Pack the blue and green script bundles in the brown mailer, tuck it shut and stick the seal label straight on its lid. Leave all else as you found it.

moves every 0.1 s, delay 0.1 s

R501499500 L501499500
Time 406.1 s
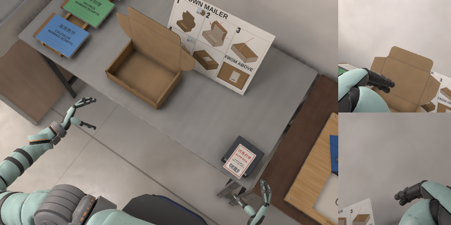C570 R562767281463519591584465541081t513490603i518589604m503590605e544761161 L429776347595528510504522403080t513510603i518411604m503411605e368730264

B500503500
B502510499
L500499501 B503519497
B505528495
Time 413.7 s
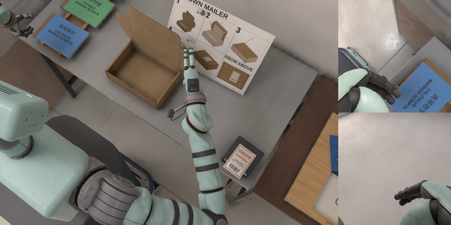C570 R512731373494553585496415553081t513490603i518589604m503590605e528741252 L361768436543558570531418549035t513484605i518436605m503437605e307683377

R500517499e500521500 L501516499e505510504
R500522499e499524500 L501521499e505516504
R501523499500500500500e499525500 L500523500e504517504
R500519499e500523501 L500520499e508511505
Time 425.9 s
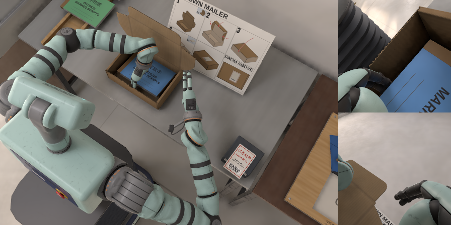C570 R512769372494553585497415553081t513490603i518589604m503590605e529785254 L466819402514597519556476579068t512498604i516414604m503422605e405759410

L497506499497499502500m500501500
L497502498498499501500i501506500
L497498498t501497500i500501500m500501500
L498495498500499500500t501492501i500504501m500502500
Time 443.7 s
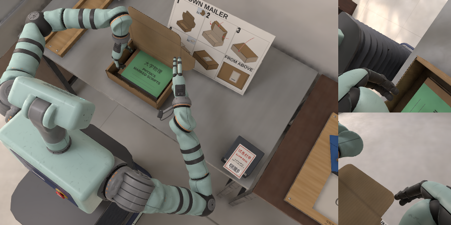C570 R500762387495552585499415552081t513490603i518589604m503590605e524795277 L449788415539591511549470582047t513491605i518432605m503430605e375745419

R470481535 L468480530490498482500t500502500i500497500m500498500
R474483531500498499500 L472483531491494480500t500505500
R478486525499498498500 L476484531492491479500i500497500e463511491
R485490517499498499500 L480485531493488478500
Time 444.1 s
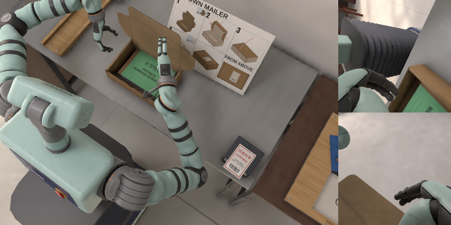C570 R488756402495553585497415553081t513490603i518589604m503590605e519795299 L437780429565576503532469589050t513492605i518430605m503429605e354747416

R491493510 L484487531494487478500
R496496504 L492488533494488479500
L499490534494489481500
R501498499 L507494531495492485500
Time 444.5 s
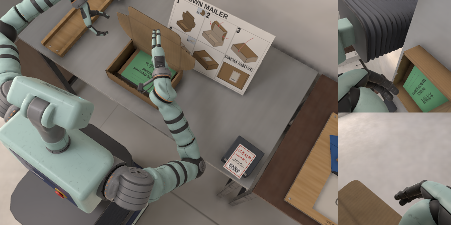C570 R485754405494553584496415553081t513490603i518589604m503590605e518794303 L433775444584553510506472596051t513493605i518429605m503429605e347753413

L512496527496494489500
L512497520497496493500
L509498512498498496500
L505498504
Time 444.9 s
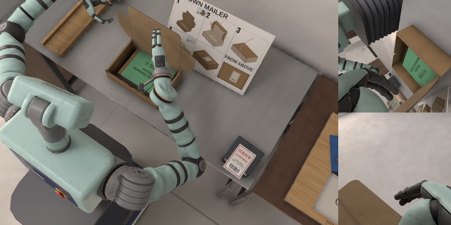C570 R486754405494553584497415553081t513490603i518589604m503590605e518794303 L437774455590543513497477597051t513493605i518429605m503429605e354755415

hold
L501498498501499500500
R500499498500500499500
hold
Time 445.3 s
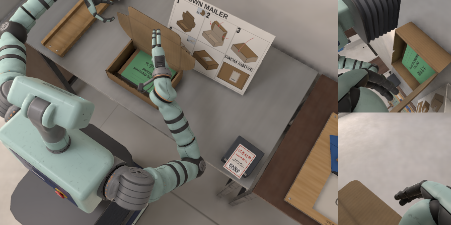C570 R485754405494553584496415553081t513490603i518589604m503590605e519793303 L438773455590542514496477597051t513493605i518429605m503429605e355755415

hold
hold
L501498497
hold
L501498498
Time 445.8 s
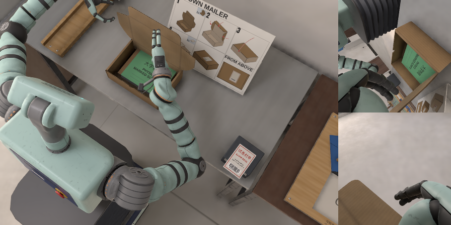C570 R486754405494553584496415553081t513490603i518589604m503590605e519793303 L438773455590542514496477597051t513493605i518429605m503429605e355755415

hold
hold
R501498503
R503497507
R505497513
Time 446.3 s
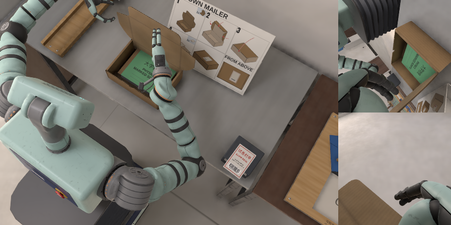C570 R486754407494553584496415553081t513490603i518589604m503590605e519793304 L438773455590542514496477597051t513493605i518429605m503429605e355755415

R506498518
R506500520
R506503519
R504505512
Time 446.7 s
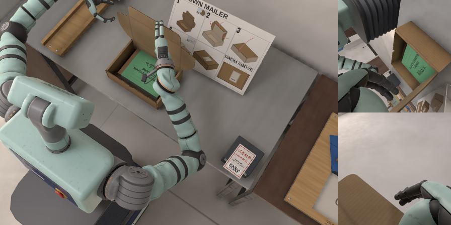C570 R489755416494553584496415553081t513490603i518589604m503590605e519790309 L438774455590542514496477597051t513493605i518429605m503429605e355755415

R501507504
R497508496
R494508490
R492508486
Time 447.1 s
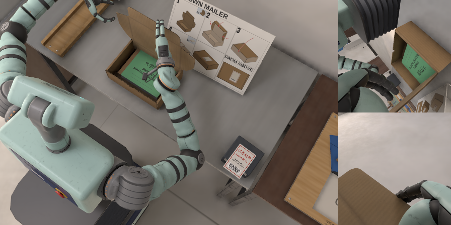C570 R488758415494553585496415553081t513490603i518594602m503590605e517792308 L438773455590542514496477597051t513493605i518429605m503429605e355755415

R491508485i500495502
R491511486i500491504
R492514487i500488505
R494518488i500484506 L501499499
